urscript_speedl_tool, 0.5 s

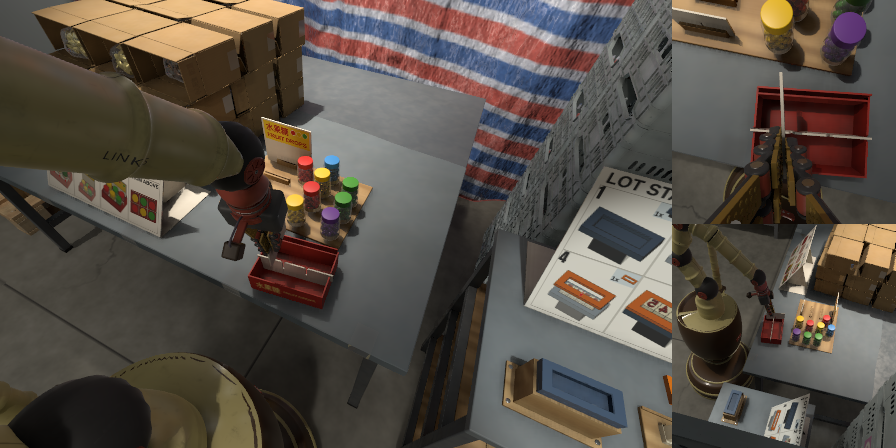R -107 497 373, 4 97 26, 98 1 -17, 2. Base. Camera 632, 3 76 65, 100 -4 0

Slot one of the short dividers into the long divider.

speedl(in_tool([-0.026, 0.008, 0.024, -0.05, 0.00, 0.18]), a=5)
rq_move(255)
set_base([0.000, 0.000, 0.000])
